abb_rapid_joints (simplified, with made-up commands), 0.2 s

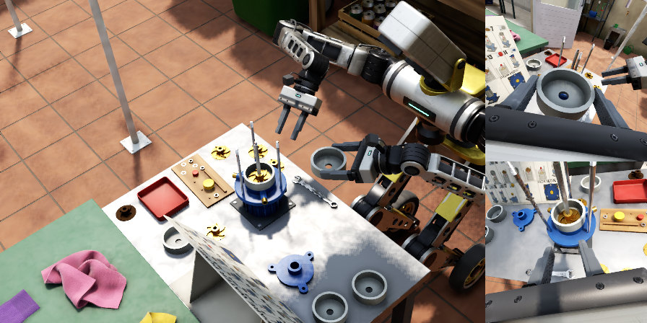R joints 115 60 -84 125 -103 74 54, 466 -174 196, 74 21 -64, 27 -96 0, 40. L joints 106 49 -77 99 -66 41 -8, 513 55 287, 46 -83 -31, -88 -48 0, 86. Torso joints 159. Base. Camera 1283 850 1438, -38 -59 -71, -78 62 -10
T_ROB_R: MoveAbsJ [115.3,59.9,-83.5,125.1,-102.6,74.4,54.0], v10, fine, tool0;
T_ROB_R: g_MoveTo 40.0;
T_ROB_L: MoveAbsJ [106.1,48.7,-76.6,99.4,-65.7,41.5,-8.3], v10, fine, tool0;
T_ROB_L: g_MoveTo 86.5;
Set_torso [159.1];
Set_base [0.0,0.0,0.0];

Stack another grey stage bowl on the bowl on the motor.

T_ROB_R: MoveAbsJ [110.8,70.2,-81.4,124.8,-92.4,64.8,31.8], v300, fine, tool0;
T_ROB_L: MoveAbsJ [111.8,40.3,-78.6,93.0,-70.5,41.9,-0.1], v300, fine, tool0;
T_ROB_L: g_MoveTo 82.0;
Set_base [-0.1,0.0,0.0];
